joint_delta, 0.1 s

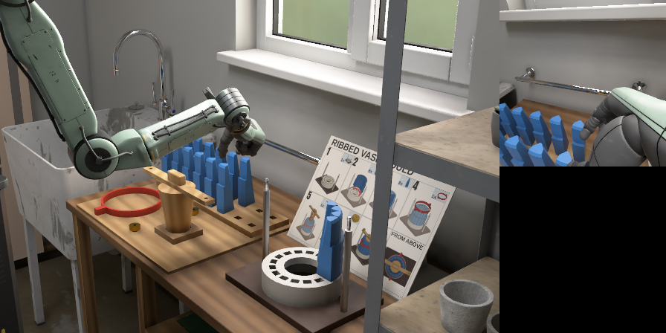R joints 29 13 95 38 -78 0, 635 -109 220, 11 57 -81, 97 -24 -4, 22, tips 19 28 148, 20 85 150, 8 52 89, -14 49 79. Torso joints 771. Camera -701 -1155 814, 75 56 -35, 59 -80 0

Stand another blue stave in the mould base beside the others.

R486495473533531497499t500500500i500500500m500499500r500500500
